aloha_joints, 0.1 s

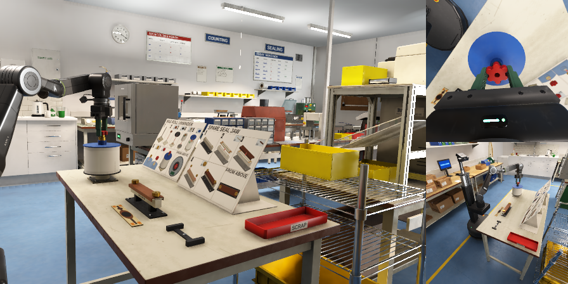R joints -41 39 39 0 102 -98, 554 342 213, 1 0 -100, 65 76 1, 44. Torso joints 265. Base. Camera 153 -1117 350, 56 82 -11, 83 -56 3
[-0.713, 0.677, 0.682, -0.002, 1.774, -1.715, 0.40, 0.265, 0.000, 0.000, 0.000]

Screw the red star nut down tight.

[-0.711, 0.675, 0.687, -0.004, 1.775, -1.238, 0.31, 0.265, 0.000, 0.000, -0.001]
